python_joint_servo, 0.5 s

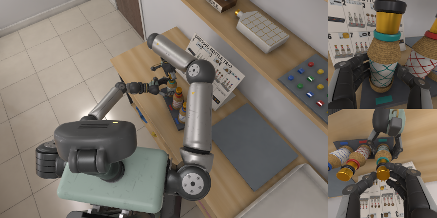R joints 113 3 -125 66 -75 26 119, 646 -104 240, 6 -16 -98, 87 49 -3, 27, tips 0 -22 145, 23 16 146, 0 23 147, -23 16 146. L joints 36 12 -36 65 -48 6 109, 648 -98 104, 30 -92 -26, -95 -31 0, 52, tips 0 36 144, 23 -33 146, 0 -34 147, -23 -33 146. Torso joints 751. Base. Camera -3 -172 1155, 42 8 -90, 14 -99 -3
right.servo_j([1.969, 0.055, -2.178, 1.154, -1.317, 0.455, 2.085])
right.gripper.move(0.027)
right.move_thumb(0.000, -0.022, 0.145)
right.move_index(0.023, 0.016, 0.146)
right.move_middle(0.000, 0.023, 0.147)
right.move_ring(-0.023, 0.016, 0.146)
left.servo_j([0.620, 0.217, -0.631, 1.141, -0.834, 0.111, 1.910])
left.gripper.move(0.052)
left.move_thumb(0.000, 0.036, 0.144)
left.move_index(0.023, -0.033, 0.146)
left.move_middle(0.000, -0.034, 0.147)
left.move_ring(-0.023, -0.033, 0.146)
torso.move(0.751)
base.move(0.000, 0.000, 0.000)

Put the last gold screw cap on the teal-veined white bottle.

right.servo_j([1.955, -0.025, -2.249, 1.017, -1.354, 0.582, 2.413])
right.gripper.move(0.029)
right.move_thumb(0.000, -0.023, 0.145)
right.move_middle(0.000, 0.024, 0.147)
right.move_ring(-0.023, 0.017, 0.147)
left.servo_j([0.620, 0.217, -0.630, 1.145, -0.834, 0.108, 1.914])
left.gripper.move(0.037)
left.move_thumb(0.000, 0.014, 0.139)
left.move_index(0.023, -0.022, 0.144)
left.move_middle(0.000, -0.022, 0.145)
left.move_ring(-0.023, -0.022, 0.144)
torso.move(0.750)
